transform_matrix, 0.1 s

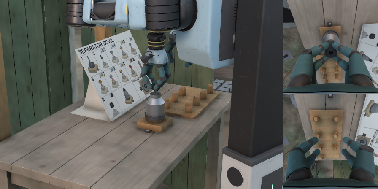R 431 -177 180, 0 0 -100, 91 41 0, 60, tips 19 -38 131, 19 38 131, -19 38 131, -19 -38 131. L 341 22 148, 0 0 -100, 94 34 0, 6, tips 19 11 130, 19 -11 130, -19 -11 130, -19 12 130. Base. Camera -805 993 640, 74 -59 -33, -62 -78 0
right matrix: -0.412 0.911 -0.004 0.431 0.911 0.412 -0.001 -0.177 0.001 -0.004 -1.000 0.180; gripper: 0.060; thumb: 0.019 -0.038 0.131; index: 0.019 0.038 0.131; middle: -0.019 0.038 0.131; ring: -0.019 -0.038 0.131
left matrix: -0.341 0.940 0.000 0.341 0.940 0.341 -0.001 0.022 -0.001 0.000 -1.000 0.148; gripper: 0.006; thumb: 0.019 0.011 0.130; index: 0.019 -0.011 0.130; middle: -0.019 -0.011 0.130; ring: -0.019 0.012 0.130
base: 0.000 0.000 0.000

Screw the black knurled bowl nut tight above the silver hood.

right matrix: -0.412 0.911 -0.004 0.431 0.911 0.412 -0.003 -0.177 -0.001 -0.005 -1.000 0.180; gripper: 0.061; thumb: 0.019 -0.039 0.131; index: 0.019 0.039 0.131
left matrix: -0.341 0.940 0.000 0.340 0.940 0.341 -0.001 0.023 -0.001 0.000 -1.000 0.143; gripper: 0.000; thumb: 0.019 0.009 0.129; index: 0.019 -0.006 0.128; middle: -0.019 -0.006 0.128; ring: -0.019 0.007 0.128
